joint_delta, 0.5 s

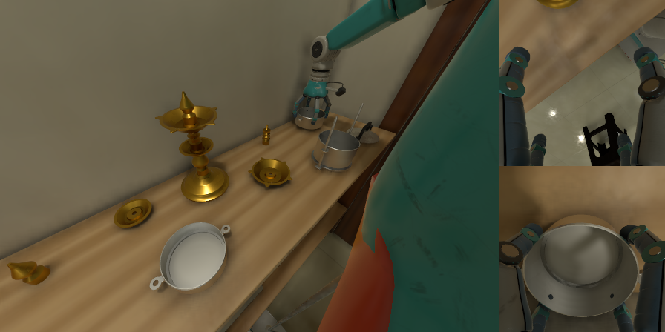R joints 40 79 -72 54 106 -60 -60, 376 -690 44, -1 -1 -100, 78 63 -1, 103, tips 0 -60 125, 58 0 123, 0 57 124, -58 0 124. L joints 20 98 -38 142 -99 71 -35, 251 382 167, -1 0 -100, 0 -100 0, 126, tips 0 73 123, 73 0 123, 0 -73 123, -73 0 123. Torso joints 501. Base. Head -48 41. Camera 133 -63 323, 50 -56 -66, -74 -67 0

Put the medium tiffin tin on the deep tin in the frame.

R560654487688508451582485t500508501i480500500m500484501r518500501 L499500500500499499500500
